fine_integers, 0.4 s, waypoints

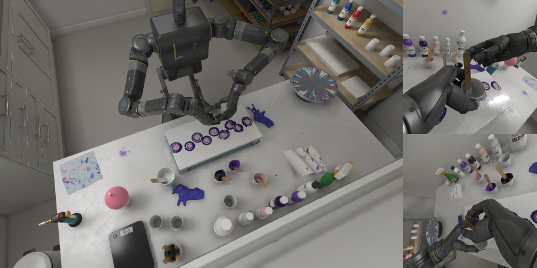R 518 7 304, -23 94 -27, 82 4 -57, 24, tips 15 27 125, 24 66 126, 7 66 125, -10 41 65, -22 39 59. L 472 15 227, -13 -77 -63, -99 17 0, 45, tips 15 -14 124, 21 -75 125, 4 -74 125, -13 -70 122, -28 -71 109. Base. Camera 977 -279 1097, -43 18 -89, 38 92 0
51763,708,30441,-15537,-10405,-4934,2384,1511,2739,12483,2427,6644,12582,676,6602,12538,-958,4073,6497,-2151,3946,5929,47189,1475,22669,15190,-18035,7293,4504,1496,-1447,12416,2109,-7486,12481,379,-7418,12516,-1259,-6984,12187,-2800,-7095,10924,0,0,0

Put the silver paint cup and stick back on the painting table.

52567,-5821,32083,-15516,-10437,-5049,4433,1510,1418,12483,2408,7861,12583,676,7931,12537,-961,4065,6488,-2080,3959,5910,47270,1550,22607,15238,-18067,7249,3071,1496,-2175,12350,2101,-7145,12466,395,-7182,12475,-1254,-6999,12175,-2785,-7177,10922,35,32,-1
